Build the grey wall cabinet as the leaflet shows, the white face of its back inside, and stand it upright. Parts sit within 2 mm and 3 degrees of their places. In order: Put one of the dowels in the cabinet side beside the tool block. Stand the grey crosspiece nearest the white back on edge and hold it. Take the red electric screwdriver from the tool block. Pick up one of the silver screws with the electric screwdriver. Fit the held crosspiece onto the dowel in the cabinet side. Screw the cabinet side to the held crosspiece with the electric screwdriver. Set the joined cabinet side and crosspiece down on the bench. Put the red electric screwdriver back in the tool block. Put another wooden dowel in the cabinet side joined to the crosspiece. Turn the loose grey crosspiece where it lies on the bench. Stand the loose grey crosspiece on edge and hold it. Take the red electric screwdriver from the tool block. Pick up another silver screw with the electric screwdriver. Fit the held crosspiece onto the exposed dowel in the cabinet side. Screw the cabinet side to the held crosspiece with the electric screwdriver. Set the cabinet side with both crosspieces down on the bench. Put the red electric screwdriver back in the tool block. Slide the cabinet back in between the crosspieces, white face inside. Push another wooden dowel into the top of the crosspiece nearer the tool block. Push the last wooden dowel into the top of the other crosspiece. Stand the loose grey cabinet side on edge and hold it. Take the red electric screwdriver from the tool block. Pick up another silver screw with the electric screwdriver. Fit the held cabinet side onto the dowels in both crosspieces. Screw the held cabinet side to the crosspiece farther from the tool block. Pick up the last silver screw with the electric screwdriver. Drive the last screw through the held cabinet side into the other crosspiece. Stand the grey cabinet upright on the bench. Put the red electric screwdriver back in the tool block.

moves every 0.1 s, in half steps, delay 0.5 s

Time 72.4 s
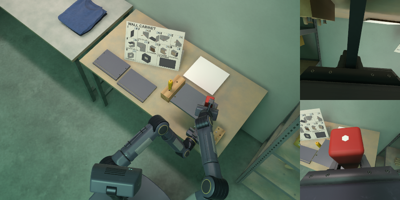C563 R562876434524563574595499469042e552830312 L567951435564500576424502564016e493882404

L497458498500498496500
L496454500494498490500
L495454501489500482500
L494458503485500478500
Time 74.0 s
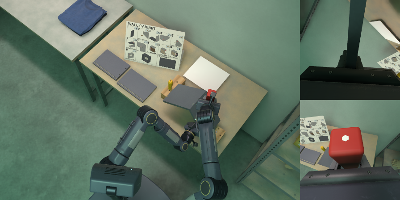C563 R562861434524563574595499469042e551830312 L563929438564501577437559551016e478869413

L476476518485500475500
L474478517482500476500
L477480516484498477500
L485486510494498487500
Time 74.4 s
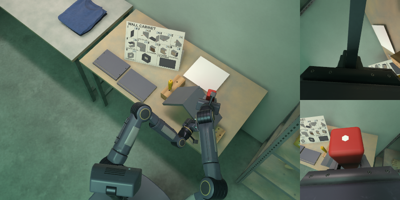C563 R562861434524563574595499469042e551830312 L559923442564501577453579539016e470867418

L495492501502500497500
L499494497
hold
L496494500503500499500
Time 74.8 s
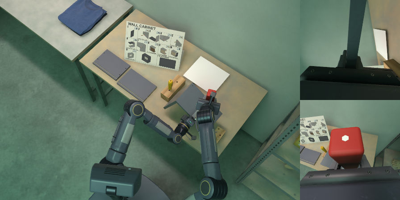C563 R562861434524563574595499469042e551830312 L554919446565501576472593523016e460868423

L487492506494500490500
L477488516486500480500
L472486521482500476500
L472482521483500474500
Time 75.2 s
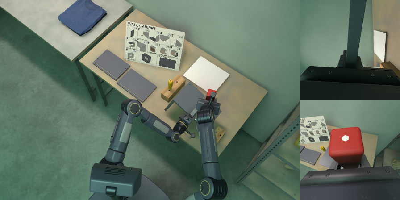C563 R562861434524563574595499469042e551830312 L552918447564500577478596518016e458868424

L473480519481498473500
L472474521481498473500
L472472521483500474500
L472470521483500474500
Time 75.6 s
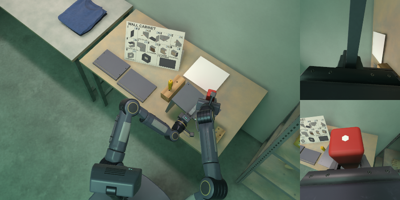C563 R562861434524563574595499469042e551830312 L549918449564501576487599510016e454869425

L473474519482500476500
L474476517483500474500
L474482517481498473500e460522509
L476490518481498473500e464528509
